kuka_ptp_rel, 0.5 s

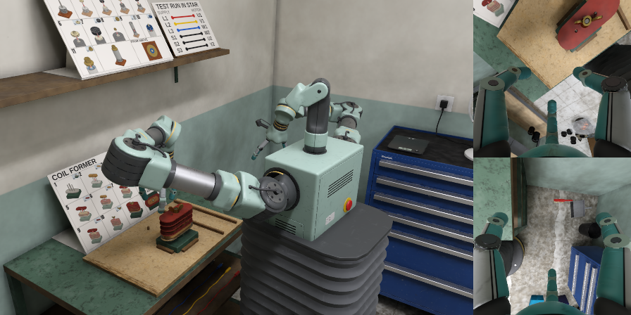R joints 100 71 -86 133 -141 114 -51, 430 -356 206, 39 -14 -91, -28 -96 2, 142, tips 0 -82 147, 71 41 147, -71 41 147. L joints 138 56 -123 129 -103 95 -58, 394 277 247, 16 3 -99, -7 -100 -4, 76, tips 0 46 147, 40 -23 146, -39 -23 146. Torso joints 389. Camera -520 998 878, 59 -71 -39, -76 -65 1

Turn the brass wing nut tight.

END
